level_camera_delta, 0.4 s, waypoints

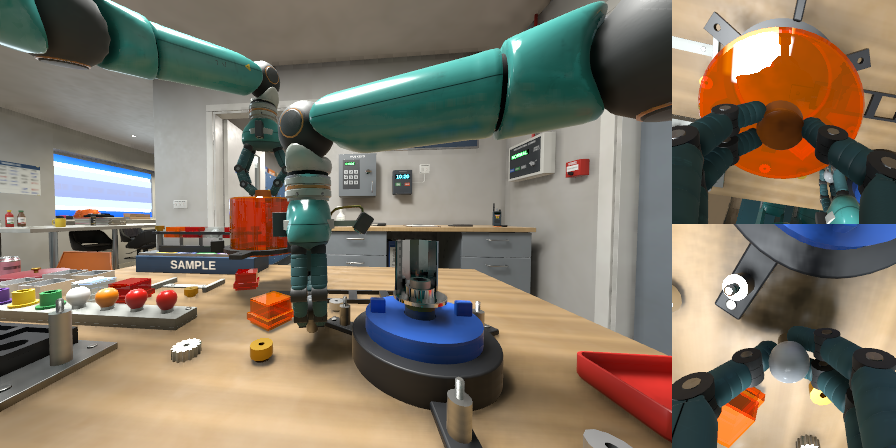R -32 124 293, 2 100 1, 7 1 -100, 5, tips 0 -12 145, 12 11 146, -12 9 146. L -158 -63 496, 0 100 0, 100 0 6, 25, tips 0 21 145, 12 -21 146, -12 -23 146. Base. Camera 163, 0 3 100, 100 0 0

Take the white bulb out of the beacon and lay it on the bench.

R499516500500500500495t500504499i500495498m500496499 L500499499499500500486t500479491i500515495m500517494 B499500500
